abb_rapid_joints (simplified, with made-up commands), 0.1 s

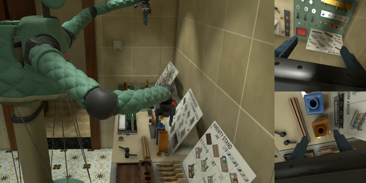R joints 74 53 -91 107 -100 73 -36, 726 -237 178, 0 13 -99, 100 1 0, 66. L joints 148 72 -131 95 107 -104 20, 672 618 665, 0 0 -100, 0 100 0, 110. Torso joints 842. Base. Camera 515 -1447 835, 4 93 -35, 100 -4 1
T_ROB_R: MoveAbsJ [73.7,52.7,-91.3,107.1,-99.6,73.0,-36.0], v10, fine, tool0;
T_ROB_R: g_MoveTo 65.8;
T_ROB_L: MoveAbsJ [148.2,71.6,-130.6,95.5,107.4,-103.7,19.8], v10, fine, tool0;
T_ROB_L: g_MoveTo 110.0;
Set_torso [841.8];
Set_base [0.0,0.0,0.0];

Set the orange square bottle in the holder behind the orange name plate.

T_ROB_R: MoveAbsJ [73.3,52.5,-91.4,106.8,-100.4,72.6,-35.0], v80, fine, tool0;
